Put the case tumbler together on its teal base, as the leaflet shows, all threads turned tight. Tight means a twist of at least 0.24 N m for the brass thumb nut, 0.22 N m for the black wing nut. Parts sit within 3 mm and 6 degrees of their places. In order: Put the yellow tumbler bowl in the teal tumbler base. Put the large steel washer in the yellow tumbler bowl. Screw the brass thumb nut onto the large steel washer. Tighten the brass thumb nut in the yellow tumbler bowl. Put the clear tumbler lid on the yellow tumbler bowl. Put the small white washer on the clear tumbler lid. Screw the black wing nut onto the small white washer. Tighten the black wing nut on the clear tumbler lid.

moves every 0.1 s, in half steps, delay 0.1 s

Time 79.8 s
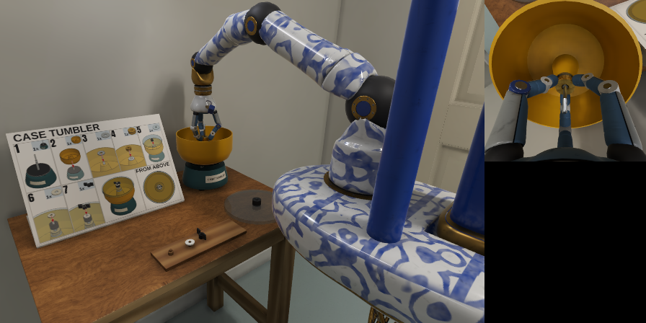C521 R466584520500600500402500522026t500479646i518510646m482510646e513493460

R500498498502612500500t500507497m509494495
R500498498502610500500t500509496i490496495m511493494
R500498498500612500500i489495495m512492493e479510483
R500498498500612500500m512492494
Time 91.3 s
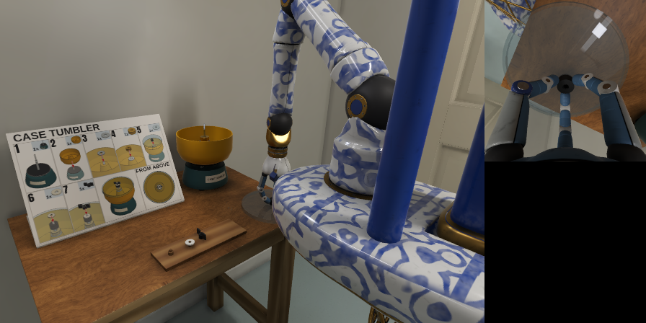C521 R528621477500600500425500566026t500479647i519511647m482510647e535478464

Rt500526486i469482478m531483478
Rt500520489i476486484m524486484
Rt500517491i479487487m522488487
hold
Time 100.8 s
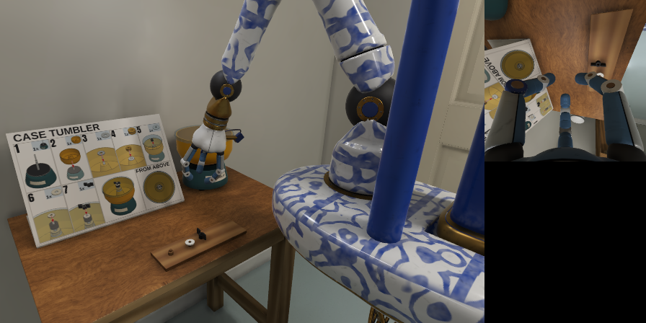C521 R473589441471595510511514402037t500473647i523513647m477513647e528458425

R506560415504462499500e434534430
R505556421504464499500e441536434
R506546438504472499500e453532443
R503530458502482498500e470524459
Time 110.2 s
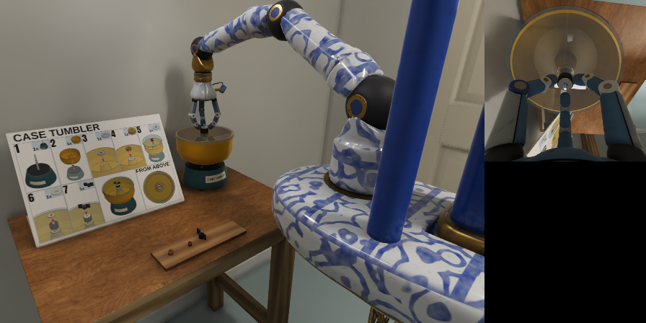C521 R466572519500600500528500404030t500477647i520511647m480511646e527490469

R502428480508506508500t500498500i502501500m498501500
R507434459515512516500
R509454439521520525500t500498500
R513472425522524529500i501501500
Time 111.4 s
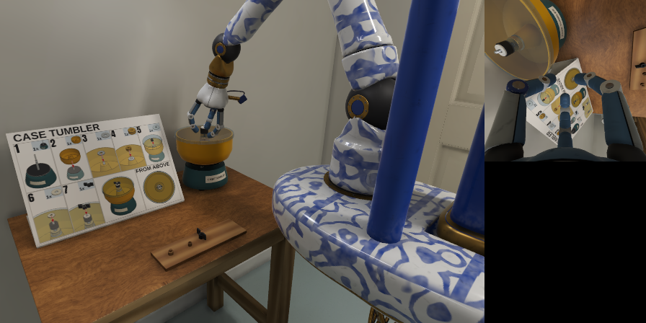C521 R472568479473594521477515404034t500475647i522513647m478512647e543455436

R513560415485528505500
R510560416485528505500
R511562414485528505500
R513562415485528505500
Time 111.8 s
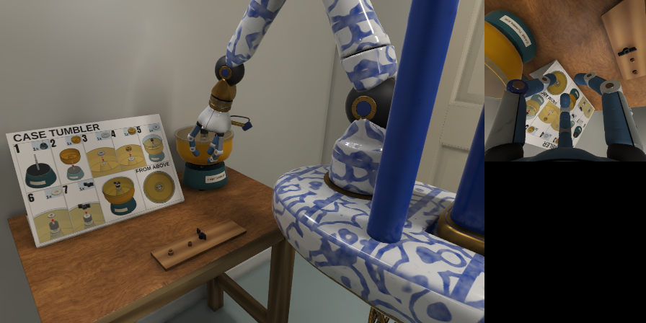C521 R475581461472595516457503410034t500475647i522513647m478512647e536456431

R513560415485530505500
R513560415485530505500
R512560417485528505500
R511556423485526503500
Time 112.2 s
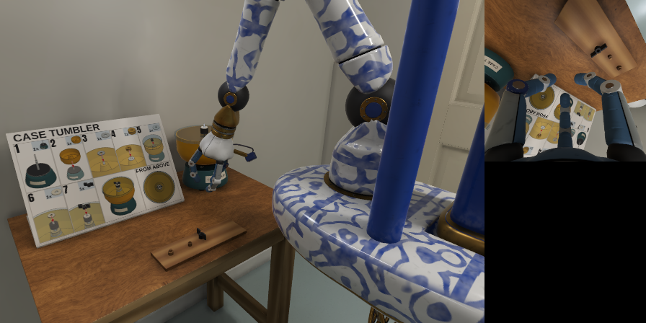C521 R478594442472595511438491422034t500475647i522513647m478512647e524459424

R511548431487522503500
R507534448491516502500
R505522468494510501500
R501512486496504501500
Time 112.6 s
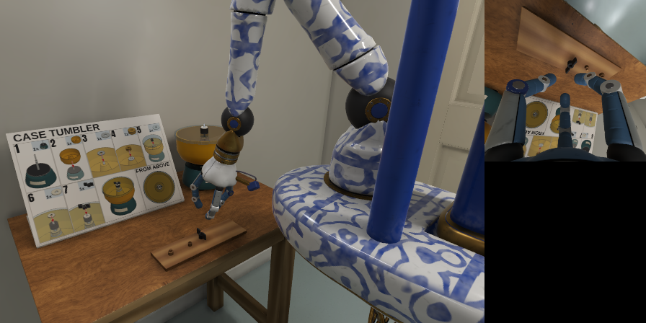C521 R481605428472596508426483435034t500475647i522513647m478512647e514465418

hold
R500500500
R500500500500500500500
hold
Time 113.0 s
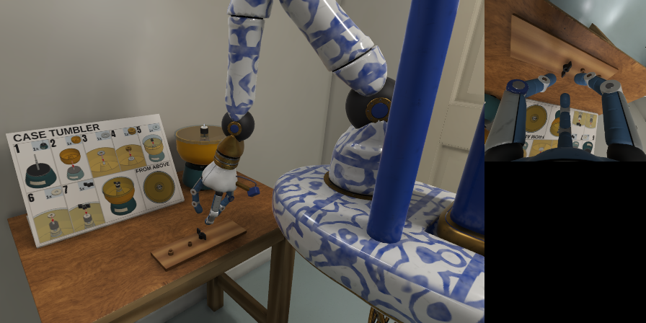C521 R481606426471596507425482437034t500475647i522513647m478512647e513466419

hold
hold
R496508501498500491500
R489518502496500483500
R481532504492500472500
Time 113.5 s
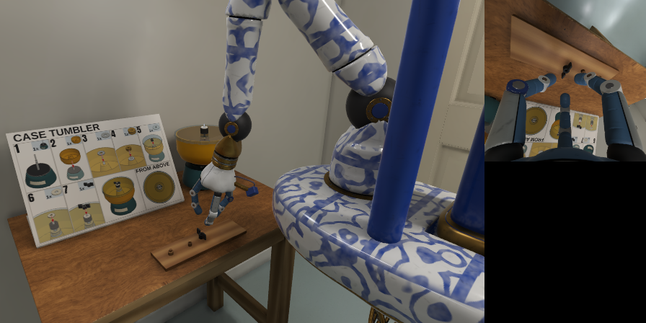C521 R480608426475597506424485437034t500475647i522513647m478512647e512467419

R474542505491500465500
R479548503492500470500
R487548501495500478500t500503500i497498500m502499500
R494538501t500509500i492496500m507496500
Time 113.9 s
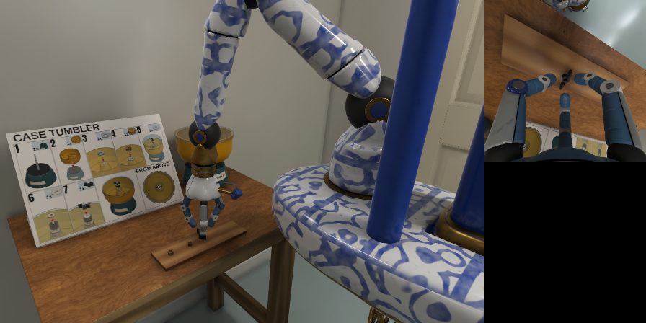C521 R477617426497600501422498437034t500475647i522513647m478512647e504476422

R498526502t500512500i489494500m510494500
R500512500500500500500t500511500i490494500m511494500
Rt500503499i495497498m505498498
Rt500506496i492495495m507496495
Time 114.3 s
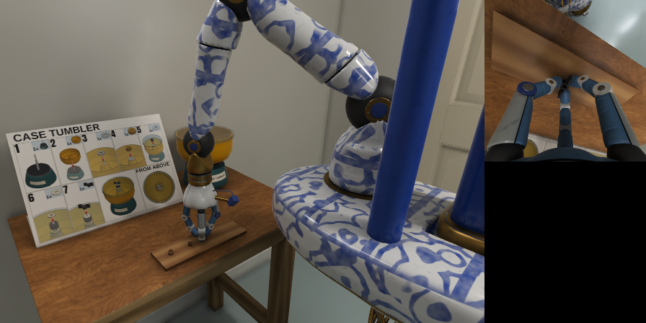C521 R476622426500600500422500437014t500485648i513508648m487508647e500482423

Rt500509495i490493493m509494494
Ri492494495m507494496
hold
R500500500t500506497i497496498m503495498
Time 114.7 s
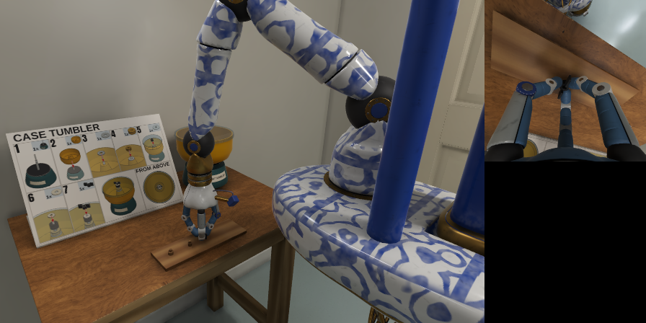C521 R476622426500600500422500437011t500486646i510507645m489508645e500482423

hold
hold
Rm503495498
hold
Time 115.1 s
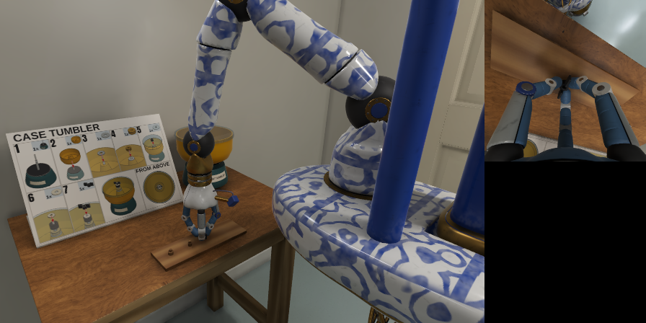C521 R476622426500600500422500437011t500486646i510507645m488507645e500482423

hold
R500486500e506488491
R499468504
R498448516503492503500t500507497m503494498
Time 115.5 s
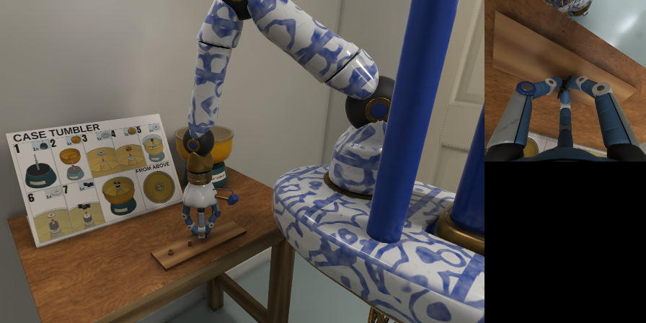C521 R476620427500600500422500437011t500486646i510507645m488507646e500481422

R499432533507482508500
R497424551510472512500
R496422565513464515500
R497422571515462516500t500509496i496495498m504493497
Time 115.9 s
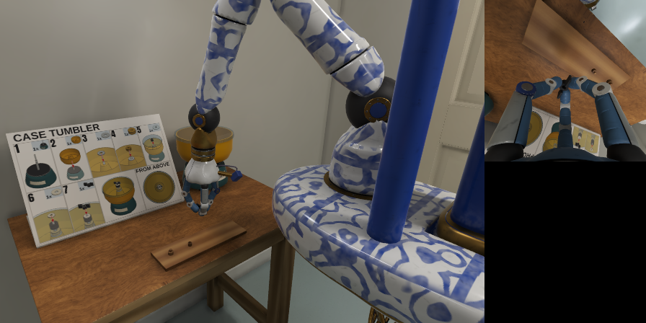C521 R475605435493600505433499426011t500485646i510507645m488507646e510470423

R496424573517462514500t500510495i495494497m505492496
R494426574518460512500
R493428576516460510500
R494434581515462505500t500509496
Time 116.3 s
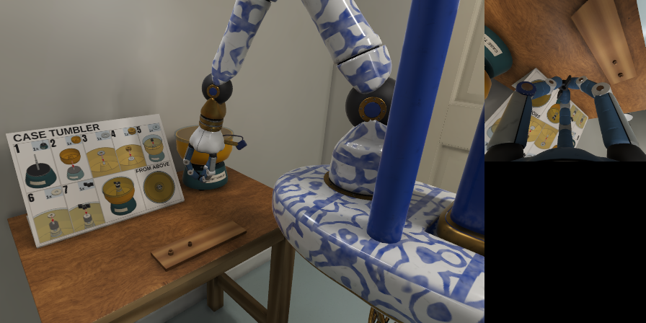C521 R473589451479597512458503409011t500486646i510506646m488507646e525460427

R493438587514462501500i496494497
R492442590511460496500
R491448594510460492500
R491456596506462489500
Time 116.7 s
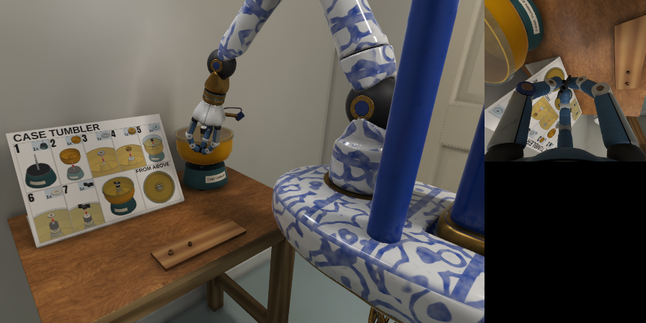C521 R471575470476596515486512402011t500485646i510506646m488506646e537457435

R491462598503462484500e506524555
R492466603500460482500e495536560
R490470602497460479500
R489472604495462478500
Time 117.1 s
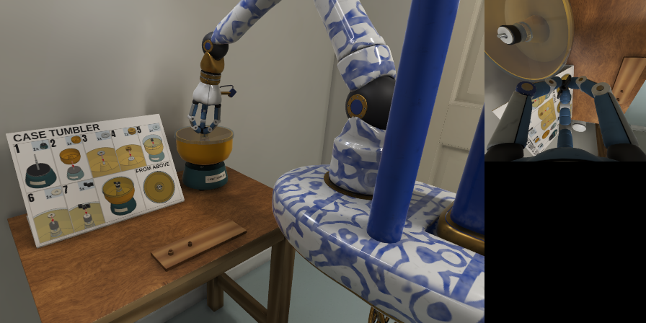C521 R469567491484598510517513402011t500485646i510506646m488506646e539462448

R489472604494462480500t500510495i497494497m504492496
R489476594494464482500
R492480582495470485500
R493486558496478489500
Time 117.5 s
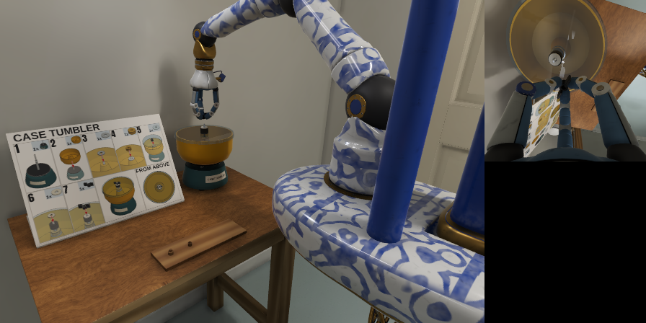C521 R466562512496600502545503411011t500485646i510506645m488506645e533477462

R496490536497486493500
R497498516
R499504504t500507496i500496499m502495498
hold
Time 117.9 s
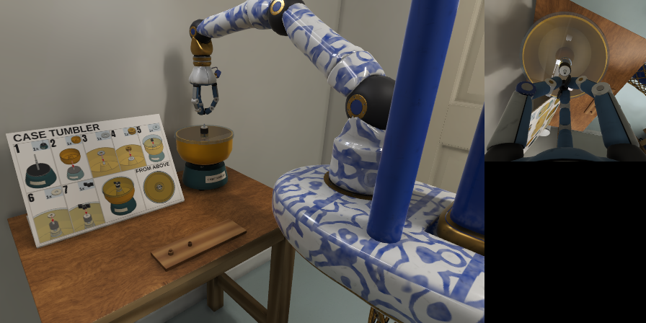C521 R466561519500600500552499415011t500485646i510506645m488506645e528488467

R500500500t500508496
Rt500509496
hold
hold
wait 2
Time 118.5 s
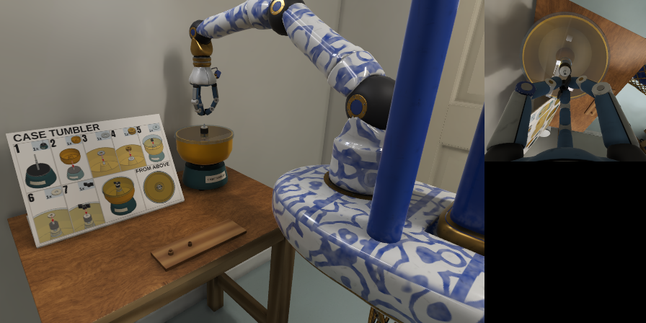C521 R466561519500600500552500415011t500485646i511506645m488507645e528487467

R502516498503500503500
R504532499507500504500
R504534499505500503500
R502530498503500503500
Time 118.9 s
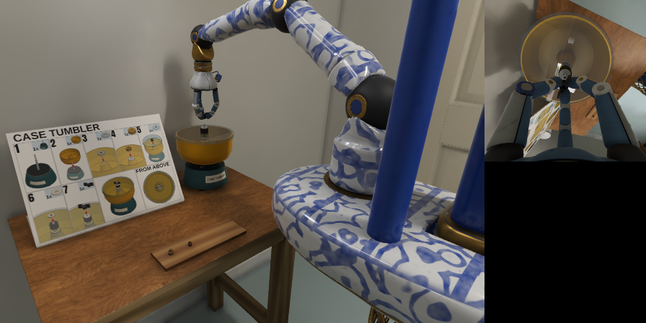C521 R466565519499600503552503415011t500485646i511506645m488507645e529486467

R500520500
R500510500
R498504500
hold
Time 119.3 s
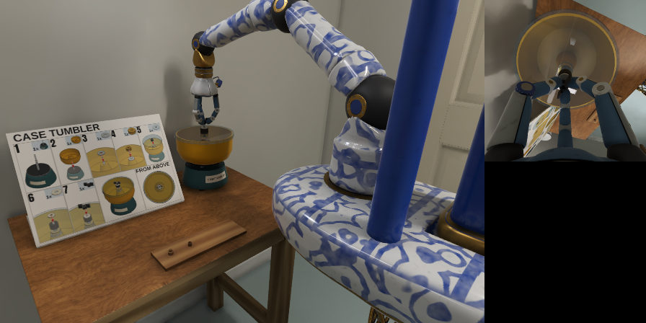C521 R466569519498600504552505415011t500485646i511506645m488507645e530486467

R500502498
hold
R502502500
Ri497495498m503494497
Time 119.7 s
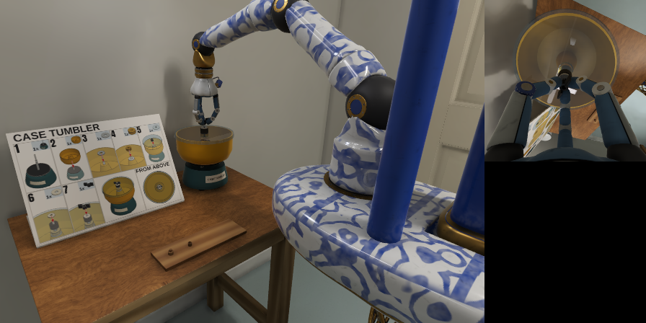C521 R466569519498600504552505415011t500485646i511506645m488507645e530486467

R500504500t500510496m504493497
R500506500t500509496m503494498
R500508500t500508497i499496500m501495499
R500512498500502500500i499496499
